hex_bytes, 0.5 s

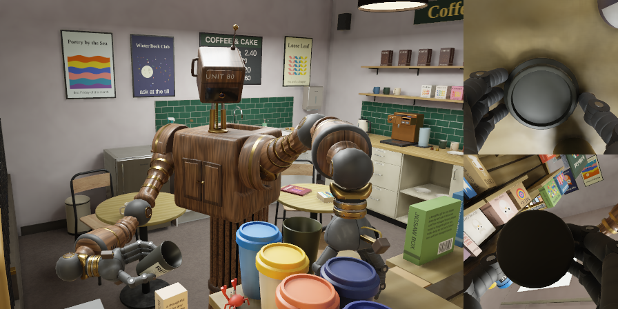R -216 536 944, 100 -6 -1, -2 -41 91, 60, tips 0 -41 144, 23 31 146, 0 37 146, -23 33 147. L 228 406 633, 3 100 -9, -96 0 -27, 84, tips 0 52 145, 23 -44 147, 0 -49 147, -23 -44 146. Camera 1726, 0 22 97, 100 -1 0

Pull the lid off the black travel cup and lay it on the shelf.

800800800800800800A488008008008008008008008008008008008008018077FD8067FC7FF42E80082D8008007818008007CF8008007567FF
